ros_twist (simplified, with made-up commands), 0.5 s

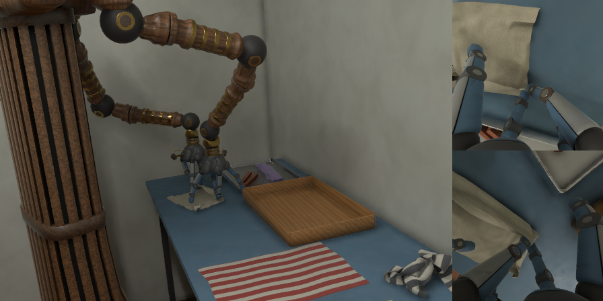R 516 -56 40, 6 3 -100, -32 -95 -5, 0, tips 0 -5 181, 116 0 177, -3 12 184, -116 0 177. L 550 136 39, -2 -5 -100, -68 73 -2, 0, tips 0 9 182, 123 0 175, 0 -7 183, -116 0 177. Base. Camera -579 -1548 725, 59 76 -26, 77 -63 -8

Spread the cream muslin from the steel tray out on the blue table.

right_twist: {linear: {x: -0.003, y: -0.001, z: -0.002}, angular: {x: 0.00, y: 0.01, z: 0.00}}
right_gripper: {position: 0.000}
right_thumb: {thumb_x: 0.000, thumb_y: 0.000, thumb_z: 0.000}
right_index: {index_x: 0.000, index_y: 0.000, index_z: 0.000}
right_middle: {middle_x: 0.000, middle_y: 0.000, middle_z: 0.000}
right_ring: {ring_x: 0.000, ring_y: 0.000, ring_z: 0.000}
left_twist: {linear: {x: -0.005, y: 0.001, z: -0.003}, angular: {x: 0.00, y: 0.00, z: 0.00}}
left_gripper: {position: 0.001}
left_thumb: {thumb_x: 0.000, thumb_y: 0.000, thumb_z: 0.000}
left_index: {index_x: 0.004, index_y: 0.000, index_z: -0.003}
left_middle: {middle_x: 0.000, middle_y: 0.000, middle_z: 0.000}
left_ring: {ring_x: 0.000, ring_y: 0.000, ring_z: 0.000}
cmd_vel: {linear: {x: 0.000, y: 0.000}, angular: {z: 0.000}}
